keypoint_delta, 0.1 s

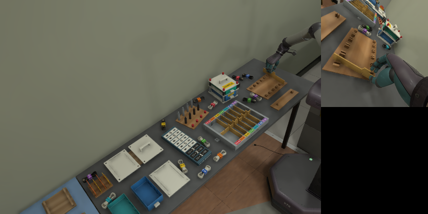R 721 1238 1688, -6 100 -2, -90 -7 -43, 15, tips 15 32 124, 24 62 125, 7 62 125, -10 40 66, -21 39 59. Base. Camera 1298, -8 66 74, 99 12 0

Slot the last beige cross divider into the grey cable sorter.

R500514500504500502496499498t500500500i500500500m501500500r500500499l499500499 B500500500
